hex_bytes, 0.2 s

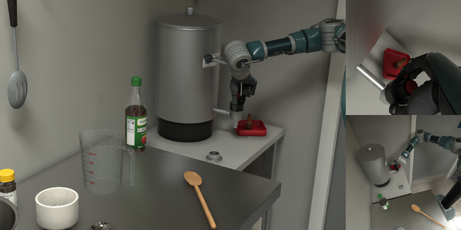R 239 629 1834, -1 100 0, 37 0 93, 43, tips 16 17 125, 24 76 125, 6 75 125, -10 41 57, -22 41 52. Base. Camera 776, 1 35 94, 100 -3 0

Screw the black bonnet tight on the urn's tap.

7FE8017F88077FA3F781E8057D980280181B7FF800810801800800800800800800800800800
